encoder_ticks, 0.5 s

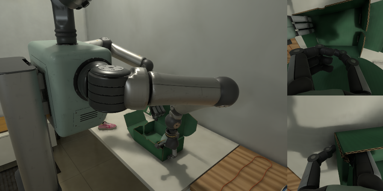R joints 86 28 -123 103 -49 -13 71, 471 -107 22, 8 12 -99, -1 99 12, 3, tips 0 -5 142, 23 16 145, 0 17 145, -23 17 145. L joints 94 29 -110 98 -56 4 59, 536 65 150, 4 -27 -96, 19 95 -25, 0, tips 0 2 144, 23 -11 108, 0 -13 110, -23 -11 108. Torso joints 811. Base. Camera -161 -653 702, 59 71 -38, 78 -63 2
3029,2361,650,3215,1495,1901,2856,3,0,-5,142,23,16,145,0,17,145,-23,17,145,3122,2381,793,3168,1407,2099,2714,0,0,2,144,23,-11,108,0,-13,110,-23,-11,108,811,0,0,2048

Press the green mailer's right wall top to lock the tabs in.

3021,2360,647,3207,1504,1900,2850,0,0,7,137,23,4,139,0,5,141,-23,3,139,3052,2184,813,2974,1451,2116,2698,0,0,0,145,23,-11,109,0,-12,109,-23,-11,108,816,0,0,2048
